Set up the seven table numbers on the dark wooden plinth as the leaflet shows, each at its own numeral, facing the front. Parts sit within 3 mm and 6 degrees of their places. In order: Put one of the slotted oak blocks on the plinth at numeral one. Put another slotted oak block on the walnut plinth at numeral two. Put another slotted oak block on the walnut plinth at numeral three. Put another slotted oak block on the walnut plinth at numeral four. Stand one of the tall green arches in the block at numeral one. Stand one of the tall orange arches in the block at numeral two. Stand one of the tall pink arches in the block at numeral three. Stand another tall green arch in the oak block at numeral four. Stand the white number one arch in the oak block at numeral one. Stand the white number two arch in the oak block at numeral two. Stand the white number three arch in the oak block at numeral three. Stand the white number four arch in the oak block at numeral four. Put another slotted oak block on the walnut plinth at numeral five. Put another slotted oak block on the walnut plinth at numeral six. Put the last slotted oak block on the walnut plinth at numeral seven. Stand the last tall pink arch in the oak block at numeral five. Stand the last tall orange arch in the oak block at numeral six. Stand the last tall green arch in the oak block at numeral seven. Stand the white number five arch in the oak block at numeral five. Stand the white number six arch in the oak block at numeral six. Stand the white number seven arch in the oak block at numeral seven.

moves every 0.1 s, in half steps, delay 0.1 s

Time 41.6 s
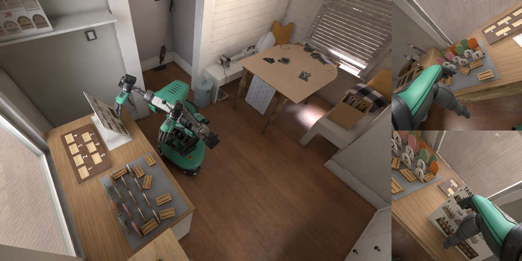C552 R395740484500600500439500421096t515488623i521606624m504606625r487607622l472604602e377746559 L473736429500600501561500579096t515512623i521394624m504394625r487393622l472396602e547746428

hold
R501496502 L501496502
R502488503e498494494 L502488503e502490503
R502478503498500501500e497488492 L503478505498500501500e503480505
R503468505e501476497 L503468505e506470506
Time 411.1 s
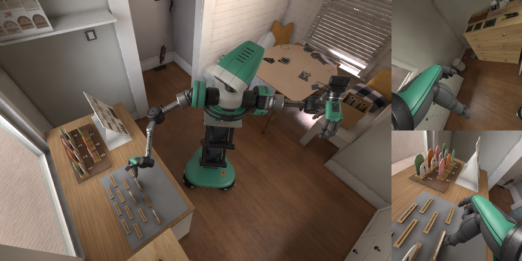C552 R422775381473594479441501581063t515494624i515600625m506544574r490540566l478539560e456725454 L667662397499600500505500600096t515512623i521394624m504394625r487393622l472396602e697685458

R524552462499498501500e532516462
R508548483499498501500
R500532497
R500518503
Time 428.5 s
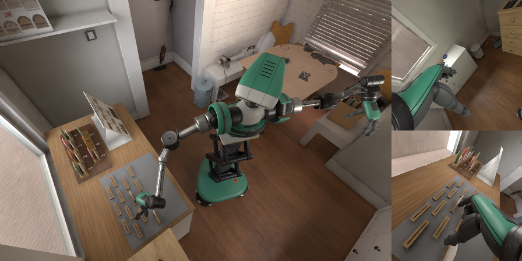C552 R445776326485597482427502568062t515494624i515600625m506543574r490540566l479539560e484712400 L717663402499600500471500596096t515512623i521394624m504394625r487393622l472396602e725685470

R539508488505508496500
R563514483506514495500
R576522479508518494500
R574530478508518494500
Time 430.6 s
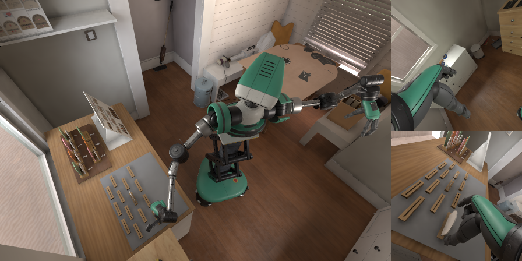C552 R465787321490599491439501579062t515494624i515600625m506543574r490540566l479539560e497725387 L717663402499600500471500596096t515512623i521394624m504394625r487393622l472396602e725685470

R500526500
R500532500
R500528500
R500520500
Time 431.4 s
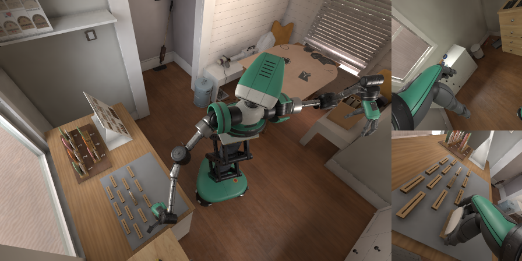C552 R465795321490599491439501579062t515494624i515600625m506543574r490540566l479539560e500728386 L717663402499600500471500596096t515512623i521394624m504394625r487393622l472396602e725685470

Rt500506500i500491500
Rt500506500i500494500
Rt500506500i500495500
Rt500502500
Rt500506501i500493501m500500499r500500499l500501499
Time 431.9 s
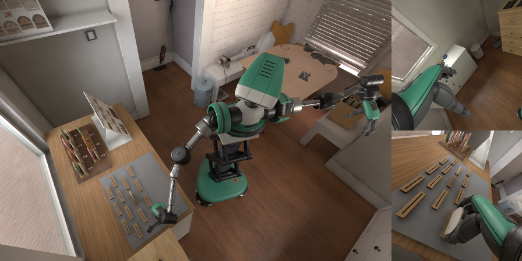C552 R465795321490599491439501579051t515502624i515591625m506543574r490540566l479539560e500728386 L717663402499600500471500596096t515512623i521394624m504394625r487393622l472396602e725685470

Rt500507501i500493501m500500497r500500497l500500497
R500500500
Ri500494500m500500497r500500497l501500497
Rm500500497r500500497l501501497
Rm500500497
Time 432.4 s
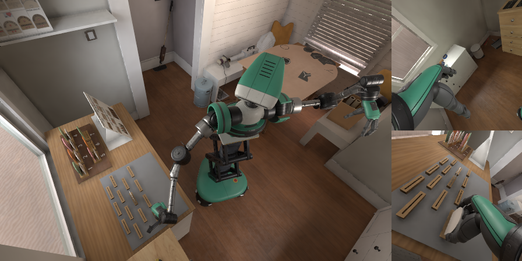C552 R465795321490599491439501579049t515503625i515590626m506544571r490540562l479539556e500728386 L717663402499600500471500596096t515512623i521394624m504394625r487393622l472396602e725685470

R500498500m500500497r500501498l500501498
R500484500
R499470503
R494462510m500501499r499501499
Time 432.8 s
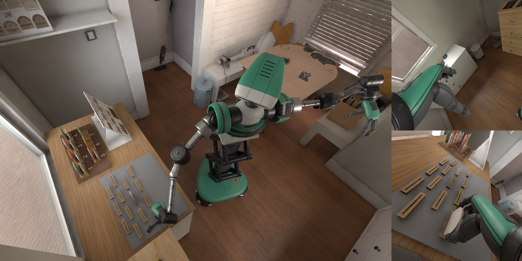C552 R465794321490599491439501579049t515503625i515590625m506544567r490541560l479540554e499727386 L717663402499600500471500596096t515512623i521394624m504394625r487393622l472396602e725685470

R483460524
R467468547498500501500
R453480569499500503500
R445484580e440434560
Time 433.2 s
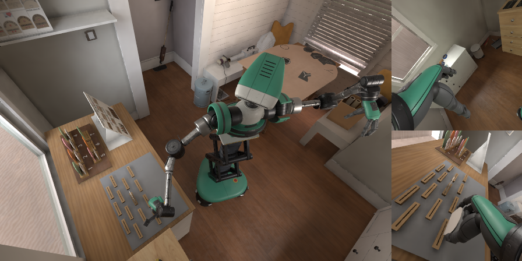C552 R460785328489599490439501579050t515503625i515590625m506544566r490541559l479540554e491723393 L717663402499600500471500596096t515512623i521394624m504394625r487393622l472396602e725685470

R445484580503502501500e453416554
R446486582503502501500
R446486582501500502500
R446486582501500502500
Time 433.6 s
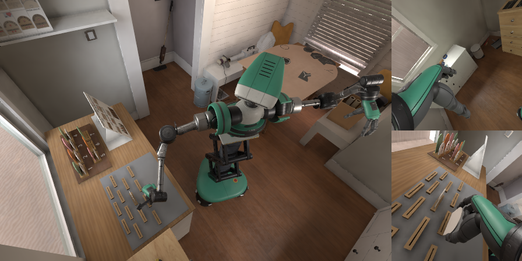C552 R448783346487599491439499579050t515503625i515590625m506545566r490541559l479540554e480705405 L717662402499600500471500596096t515512623i521394624m504394625r487393622l472396602e725685470

R445486580503502501500
R445486580504502503500
R447486579
R453488572501500502500
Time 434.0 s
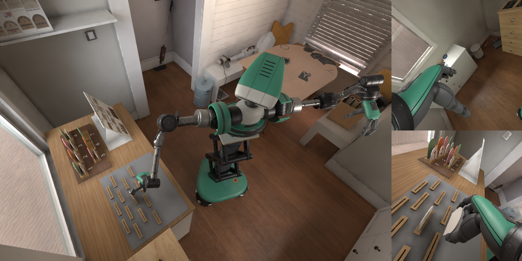C552 R436780363484598492440497580050t515503625i515590625m506545566r490541559l479540554e479686411 L717663402499600500471500596096t515512623i521394624m504394625r487393622l472396602e725685470

R460490559501500502500
R472492543
R483494528
R491498513
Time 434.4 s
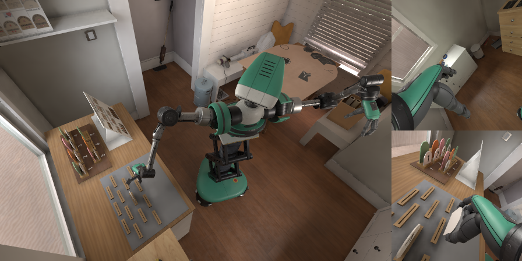C552 R428778375484598492440496580050t515503625i515590625m506545566r490541559l479540554e481677415 L717663402499600500471500596096t515512623i521394624m504394625r487393622l472396602e725685470

hold
hold
R500498500
hold
B499498500
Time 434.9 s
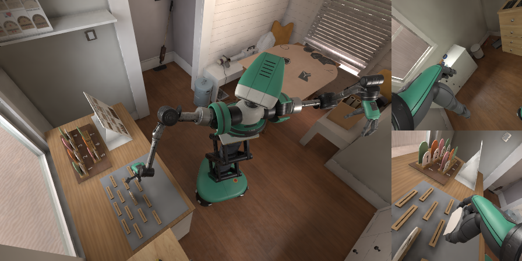C552 R428778376484598493440496580050t515503625i515590625m506545566r490541559l479540554e481676415 L717663402499600500471500596096t515512623i521394624m504394625r487393622l472396602e725685470

B495492500
B491486501
R493504503500500500500 B489481501
B486476500
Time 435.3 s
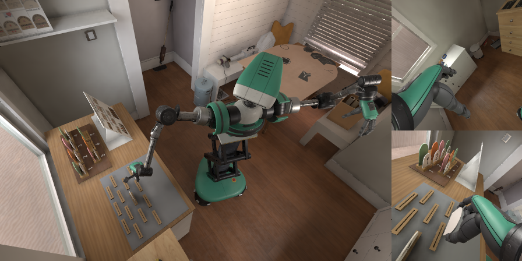C552 R424778377483598493439496579050t515503625i515590625m506545566r490541559l479540554e477676416 L713663403499600500471500596096t515512623i521394624m504394625r487393622l472396602e721685471

R496502500 B482471500
B480468501
B479466501
B478463501
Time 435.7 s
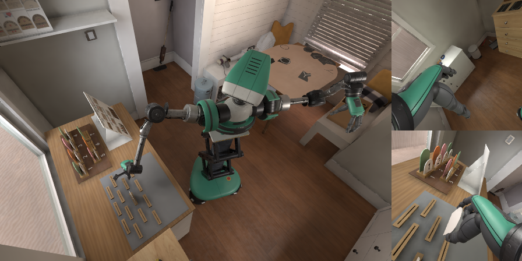C552 R408778381483598493439496579050t515503625i515590625m506545566r490541559l479540554e463676419 L698663407499600500471500596096t515512623i521394624m504394625r487393622l472396602e707685475

Rt499506500i501494500 B477461501
B476461501
B477462501
B478464501
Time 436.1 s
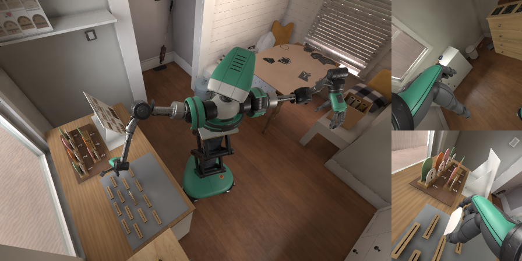C552 R389778385483598493439496579050t514502624i515589625m506545566r490541559l479540554e445676423 L678663412499600500470500596096t515512623i521394624m504394625r487393622l472396602e689685480

B479466501
B481469501
B483472501
B486477500
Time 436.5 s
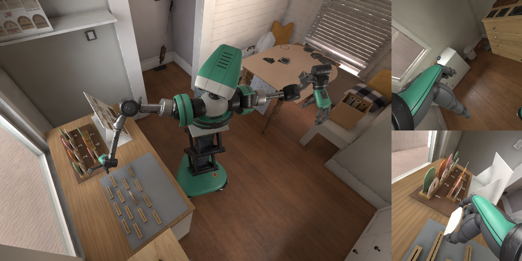C552 R373778388484598492439496579050t514502624i516589625m506545566r490541559l479540554e428676427 L662662417499600500470500595096t515512623i521394624m504394625r487393622l472396602e671685484

B489482500
Rt501506500 B493488500
B496493500
hold
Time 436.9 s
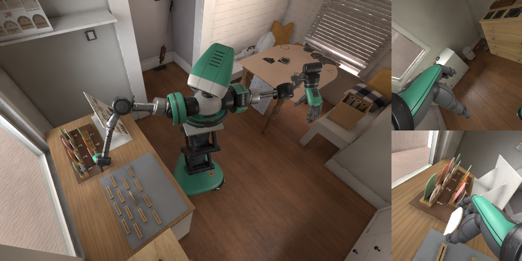C552 R365779390484598492439496579050t514502624i516589625m506545566r490541559l479540554e418676429 L654662419500600500470500595096t515512623i521394624m504394625r487393622l472396602e662685487

hold
hold
hold
hold
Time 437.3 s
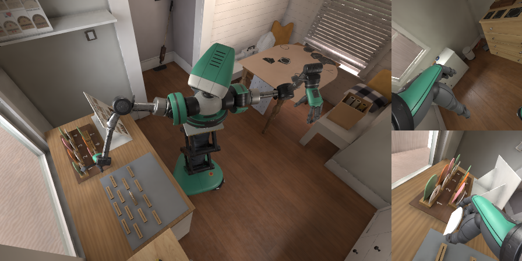C552 R365778390483598493439496579050t515502624i516589625m506545566r490541559l479540554e418676429 L655663419499600500470500595096t515512623i521394624m504394625r487393622l472396602e661685487

R498480501
R497458504
R492434515t502507501i500494501
R481420531
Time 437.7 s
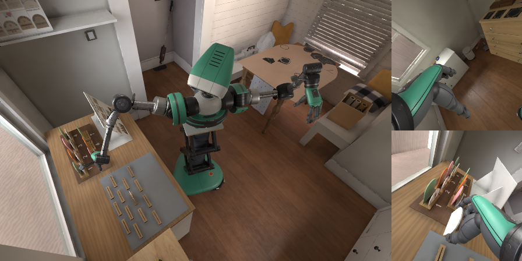C552 R364772391483598492439496579050t515502624i516589625m506545566r490541559l479540554e419673431 L654663419499600500470500595096t515512623i521394624m504394625r487393622l472396602e661685487

R465426552501500502500
R451442570
R444462582501500502500t500506500
R439478586502500504500
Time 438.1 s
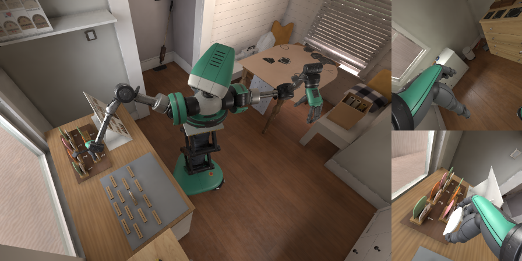C552 R356758404482598493439495579049t516503625i515590626m506545566r490541559l479540554e422662438 L654663419499600500470500595096t515512623i521394624m504394625r487393622l472396602e661685487

R438492589
R438500589502502504500
R440504588
R440510588502500504500
